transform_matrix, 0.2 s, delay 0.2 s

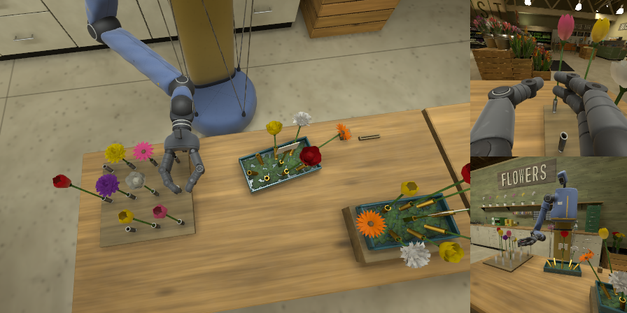R 811 -312 968, 96 -26 -7, -27 -96 -1, 17, tips 0 -21 177, 15 19 178, -15 19 178. Base. Camera 1036 -212 1711, -33 10 -94, 32 95 -1
matrix: 0.064 -0.266 0.962 0.811 -0.026 -0.964 -0.265 -0.312 0.998 -0.008 -0.069 0.968; gripper: 0.017; thumb: 0.000 -0.021 0.177; index: 0.015 0.019 0.178; middle: -0.015 0.019 0.178
base: 0.000 0.000 0.000

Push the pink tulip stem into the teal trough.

matrix: 0.046 -0.429 0.902 0.834 -0.036 -0.903 -0.428 -0.340 0.998 -0.013 -0.057 0.964; thumb: 0.000 -0.020 0.177
